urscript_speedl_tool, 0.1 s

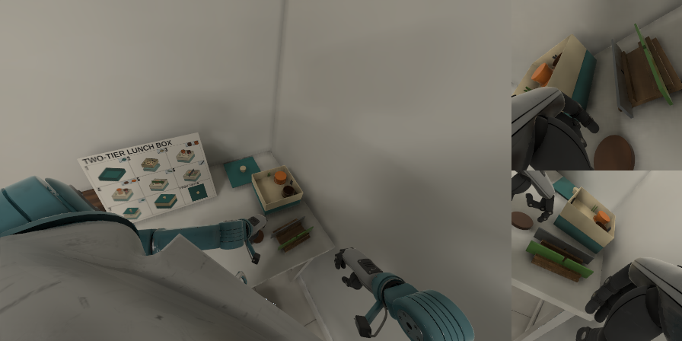R 245 548 106, 0 100 0, -9 0 100, 18, tips 15 30 124, 21 63 125, 4 63 125. L 7 653 258, 1 100 1, -58 1 -82, 40, tips 15 -9 124, 15 -85 125, 6 -43 74. Base. Head 32 48. Camera 1443, 0 75 67, 100 0 0

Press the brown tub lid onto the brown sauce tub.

speedl(in_tool([0.000, 0.000, 0.000, 0.00, 0.00, 0.00]), a=5) # right
rq_move(207) # right
set_thumb([0.000, 0.000, 0.000]) # right
set_index([0.000, 0.000, 0.000]) # right
set_middle([0.000, 0.000, 0.000]) # right
speedl(in_tool([0.003, 0.004, 0.042, 0.00, 0.00, 0.00]), a=5) # left
rq_move(150) # left
set_thumb([0.000, 0.000, 0.000]) # left
set_index([0.000, 0.000, 0.000]) # left
set_middle([0.000, 0.000, 0.000]) # left
set_base([0.000, 0.000, 0.00])
set_head([0.00, 0.00])
